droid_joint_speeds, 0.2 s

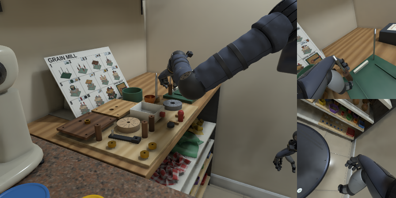R joints -24 12 -8 49 26 -10 -12, 96 -290 488, -37 0 -93, 93 0 -37, 60, tips 15 9 125, 21 84 126, 4 85 125, -12 85 122, -28 87 109. L joints 40 38 -49 97 36 -59 52, 606 146 963, 4 -31 -95, -100 -1 -4, 35, tips 15 -22 124, 24 -72 125, 7 -72 125, -10 -41 63, -22 -40 56. Torso joints 801. Camera -155 956 1308, 71 -61 -35, -65 -76 -1

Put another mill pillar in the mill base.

[0.00, 0.00, 0.00, 0.00, 0.00, 0.00, 0.00, 0.37, 0.000, 0.000, 0.000, 0.000, 0.000, 0.000, 0.000, 0.000, 0.000, 0.000, 0.000, 0.000, 0.000, 0.000, 0.000, 0.00, 0.00, 0.00, 0.00, 0.00, 0.00, 0.00, 0.63, 0.000, 0.000, 0.000, 0.000, 0.000, 0.000, 0.000, 0.000, 0.000, 0.000, 0.002, 0.013, 0.000, 0.002, 0.012, 0.000]
